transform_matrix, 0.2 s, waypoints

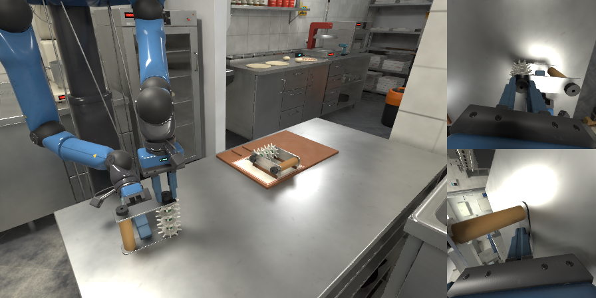R 573 -140 18, 84 -16 -52, -51 10 -86, 0. L 597 -83 126, 0 0 -100, -31 -95 0, 25. Base. Camera 1068 -338 509, -65 62 -45, 69 72 1
right matrix: -0.187 -0.509 0.841 0.573 -0.982 0.097 -0.159 -0.140 0.000 -0.856 -0.518 0.018; gripper: 0.000
left matrix: 0.950 -0.313 0.004 0.597 -0.313 -0.950 0.000 -0.083 0.004 -0.001 -1.000 0.126; gripper: 0.025
base: 0.000 0.000 0.000

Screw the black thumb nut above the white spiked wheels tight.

right matrix: -0.184 -0.533 0.826 0.573 -0.983 0.100 -0.155 -0.141 0.000 -0.840 -0.542 0.006
left matrix: 0.950 -0.312 0.004 0.599 -0.312 -0.950 0.000 -0.083 0.004 -0.001 -1.000 0.124; gripper: 0.036
